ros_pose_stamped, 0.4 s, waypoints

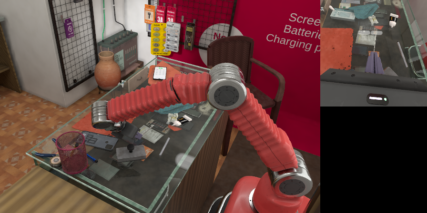R 589 42 17, -9 -63 -77, -99 15 0, 2. Camera 124 761 772, 37 -73 -58, -88 -48 4
pose: {position: {x: 0.5892, y: 0.0418, z: 0.0169}, orientation: {x: 0.614, y: -0.712, z: 0.224, w: 0.257}}
gripper: {position: 0.0016}

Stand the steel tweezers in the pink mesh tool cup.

pose: {position: {x: 0.6151, y: 0.0924, z: 0.1315}, orientation: {x: 0.606, y: -0.777, z: 0.142, w: 0.094}}
gripper: {position: 0.0000}
